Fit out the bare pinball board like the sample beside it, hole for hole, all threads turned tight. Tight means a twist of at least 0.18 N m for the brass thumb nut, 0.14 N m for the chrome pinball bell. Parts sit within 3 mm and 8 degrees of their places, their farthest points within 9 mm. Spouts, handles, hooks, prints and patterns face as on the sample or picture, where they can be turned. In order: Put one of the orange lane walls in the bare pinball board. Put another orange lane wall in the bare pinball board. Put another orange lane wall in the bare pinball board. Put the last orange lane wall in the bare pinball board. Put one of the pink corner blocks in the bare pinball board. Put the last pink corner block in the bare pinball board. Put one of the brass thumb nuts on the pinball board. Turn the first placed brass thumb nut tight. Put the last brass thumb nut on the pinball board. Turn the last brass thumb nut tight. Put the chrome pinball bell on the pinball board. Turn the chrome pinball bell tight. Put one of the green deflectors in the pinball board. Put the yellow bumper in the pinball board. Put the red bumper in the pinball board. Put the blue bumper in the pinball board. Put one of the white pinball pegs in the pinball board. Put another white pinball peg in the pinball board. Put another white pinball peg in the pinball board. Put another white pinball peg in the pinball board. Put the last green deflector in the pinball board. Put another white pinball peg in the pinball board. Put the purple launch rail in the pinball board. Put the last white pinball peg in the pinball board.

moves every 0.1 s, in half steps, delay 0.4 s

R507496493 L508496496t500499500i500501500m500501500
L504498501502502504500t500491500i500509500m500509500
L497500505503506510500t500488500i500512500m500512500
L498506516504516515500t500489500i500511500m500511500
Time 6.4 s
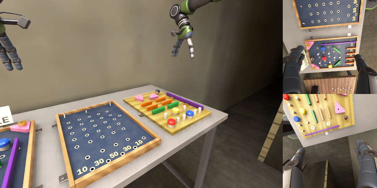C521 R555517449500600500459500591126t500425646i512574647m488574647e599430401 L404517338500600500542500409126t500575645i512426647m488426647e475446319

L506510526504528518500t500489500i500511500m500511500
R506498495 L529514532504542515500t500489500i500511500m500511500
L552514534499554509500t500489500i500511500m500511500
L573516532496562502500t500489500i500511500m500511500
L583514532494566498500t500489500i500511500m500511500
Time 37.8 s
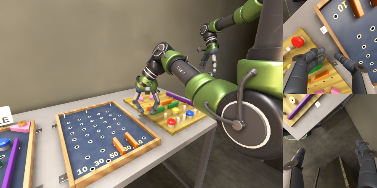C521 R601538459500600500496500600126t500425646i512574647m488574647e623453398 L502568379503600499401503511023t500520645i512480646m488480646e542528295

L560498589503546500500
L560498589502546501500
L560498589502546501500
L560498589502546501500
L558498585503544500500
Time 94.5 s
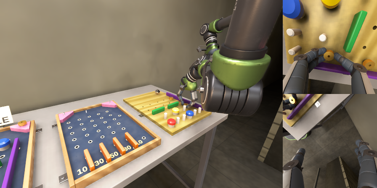C521 R601538459500600500496500600126t500425646i512574647m488574647e623453399 L558581418500600500433500574017t500517644i512483646m488483646e544527322

L451436490500486500500
L421446483500478500500
L393466478500472500500
L376484474500468500500
L369494474500466500500
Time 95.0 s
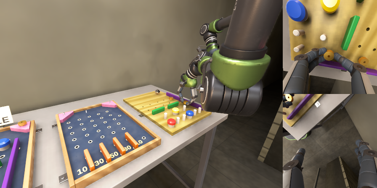C521 R601538459500600500496500600126t500425646i512574647m488574647e623453399 L557576418500600500432500573017t500517644i512484646m488483646e544527322

L369498474499464502500
L369498474499464502500
L369500474499464502500
L369498474500464500500
L368498472500464500500
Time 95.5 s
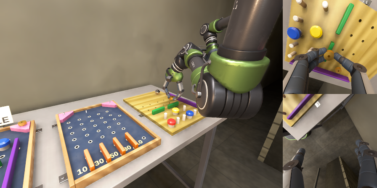C521 R601538459500600500496500600126t500425646i512574647m488574647e623453399 L533567413501600500418501557017t500517644i512484646m488483646e540528318

L368498472499464502500
L368498475499464502500
L368496475499466502500
L369498474499466502500
L369498474500464503500
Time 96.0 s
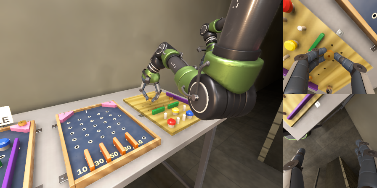C521 R601538459500600500496500600126t500425646i512574647m488574647e623453399 L504567408502600500405502532017t500517644i512484646m488483646e536528318

L369498474500464503500
L369496474502464501500
L369496474500464500500
L371496475500464500500
L369496474499466502500
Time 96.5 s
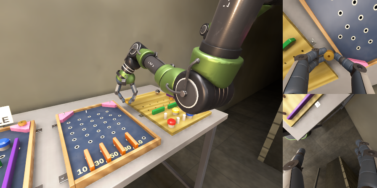C521 R601538459500600500496500600126t500425646i512574647m488574647e623453398 L474568402502600500400502506017t500517644i512484646m488483646e529526325

L371496475500466503500
L369496474500466503500
L370496472500464500500
L372496473500464500500
L378496475500466500500
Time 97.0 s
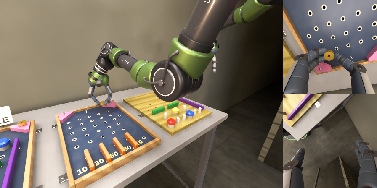C521 R601538459500600500496500600126t500425646i512574647m488574647e623453399 L444568396502600500403502478017t500517644i512484646m488483646e515521334

L391496477500470503500
L419502482500478503500
L450508487500486503500
L477516494
L493518495
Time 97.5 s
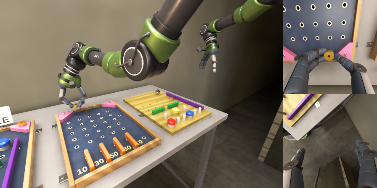C521 R601538459500600500496500600126t500425646i512574647m488574647e623452399 L415568391503600501412503452017t500517644i512484646m488483646e495510342

L501512498
hold
hold
hold
hold
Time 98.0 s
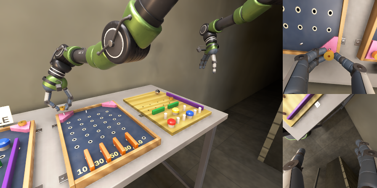C521 R601538459500600500496500600126t500425646i512574647m488574647e623452399 L403571389502600501418502443017t500517644i512484646m488483646e485500346

hold
hold
L505496496
hold
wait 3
L502502497501500498500
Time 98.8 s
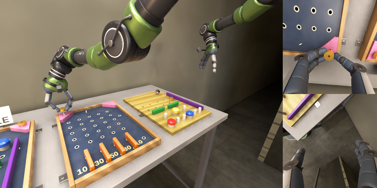C521 R601538459500600500496500600126t500425646i512574647m488574647e623452399 L403571388501600501418502443017t500517644i512484646m488483646e485501346

L502506497
L502508497501500498500t500493498i500508497m500509497
L502508497
L502508497
L502506497
L502506497
L501506498
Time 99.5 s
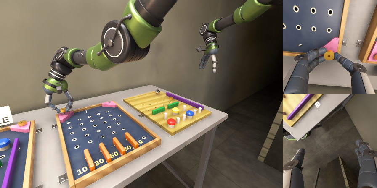C521 R601538459500600500496500600126t500425646i512574647m488574647e623452399 L403573388502600502418503443017t500517645i512484646m488483646e485500346

L502504497
L502500497
L502496497
hold
hold
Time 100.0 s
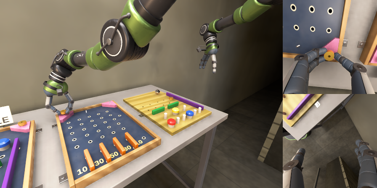C521 R601538459500600500496500600126t500425646i512574647m488574647e623452399 L403575388503600502418503443017t500517645i512484646m488484646e484500346

hold
hold
hold
Lt500495498i500504498m500505498
Lt500499500i500501500m500501500
Lt500501500i500499500m500499500
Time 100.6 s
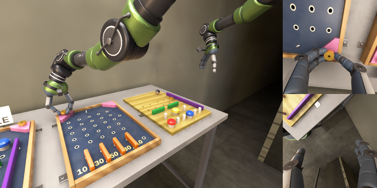C521 R601538459500600500496500600126t500425646i512574647m488574647e623453399 L403575388503600502418503443016t500517645i512484646m488484646e484500346

Lt500503500i500498500m500498500
Lt500504500i500497500m500497500
Lt500506500i500495500m500495500
Lt500505500i500493500m500493500
Lt500504500m500495500
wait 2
L506496499
L512494504498500503500
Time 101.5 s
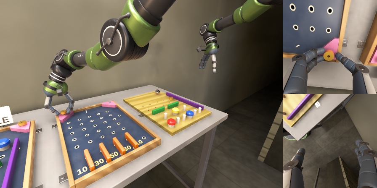C521 R601538459500600500496500600126t500425646i512574647m488574647e623452399 L403575388503600502418503443028t500523645i512478646m488478647e484499346

L517494514497498505500
L516494533
L515496545
L525496547t500499500
L541498536t500496500
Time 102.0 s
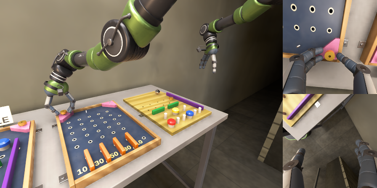C521 R601538459500600500496500600126t500425646i512574647m488574647e623452399 L404575389502600501418502443034t500525645i512475646m488475647e485500346

L551498507t500494499
L552498478500500500500t500493499
L535498451
L514500439t500498500
L483500444
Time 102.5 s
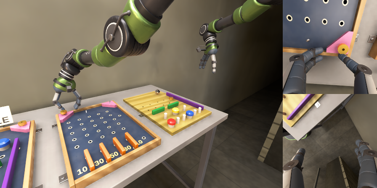C521 R600539459500600500496500600126t500425646i512574647m488574647e623453399 L408575398500600500418500443038t500530646i512475646m488475647e485497352

L464500460t500503501
L454500489t500504501
L457498516t500506501
L472496544t500505501
L495496555t500502500
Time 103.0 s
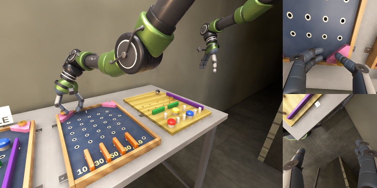C521 R601538459500600500496500600126t500425646i512574647m488574647e623452399 L412575389500600500418500443029t500521644i512475646m488475647e493507344

L522496552
L542496537
L553496508t500495499
L551498480t500494499
L535498451t500494499
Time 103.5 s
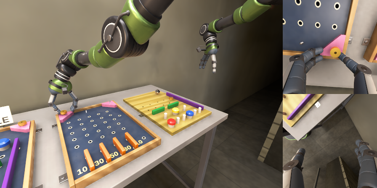C521 R600538459500600500496500600126t500425646i512574647m488574647e623453398 L405575393500600500418500443038t500530646i512475646m488475647e484497349

L514500439
L486500441
L466502459t500504501
L454500489
L456498518t500507502
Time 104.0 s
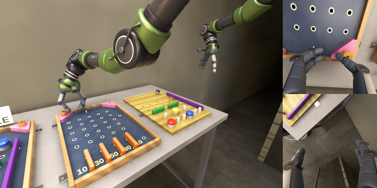C521 R601539460500600500496500600126t500425646i512574647m488574647e623452399 L413575394500600500418500443031t500522644i512475646m488475647e492505347

L472496544
L495496555t500503501
L523496551
L542496534t500497499
L551496507t500495499
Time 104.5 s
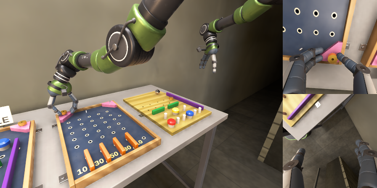C521 R600538459500600500496500600126t500425646i512574647m488574647e623453398 L406575389500600500418500442036t500527646i512475646m488475647e488503345

L549498479t500494499
L535498451t500494499
L515500437
L486500441t500501500
L466502459t500504501
